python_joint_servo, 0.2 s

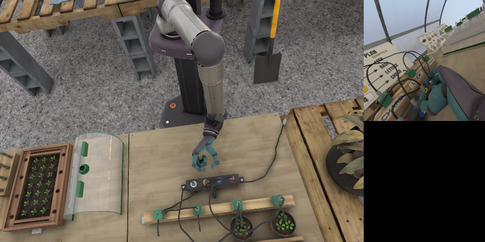R joints -37 78 3 97 43 -79 68, 583 255 72, 81 51 -30, 56 -82 13, 12, tips 17 28 107, 17 67 108, 6 43 74, -10 40 66, -21 39 60. Torso joints 830. Base. Camera 845 322 958, -44 -22 -87, -26 96 -11
arm.servo_j([-0.642, 1.367, 0.051, 1.688, 0.756, -1.385, 1.181])
arm.gripper.move(0.012)
arm.move_thumb(0.017, 0.028, 0.107)
arm.move_index(0.017, 0.067, 0.108)
arm.move_middle(0.006, 0.043, 0.074)
arm.move_ring(-0.010, 0.040, 0.066)
arm.move_little(-0.021, 0.039, 0.060)
torso.move(0.830)
base.move(0.000, 0.000, 0.000)

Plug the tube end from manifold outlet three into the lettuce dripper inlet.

arm.servo_j([-0.693, 1.298, -0.014, 1.835, 0.601, -1.413, 1.181])
arm.move_thumb(0.017, 0.027, 0.107)
arm.move_little(-0.021, 0.040, 0.059)
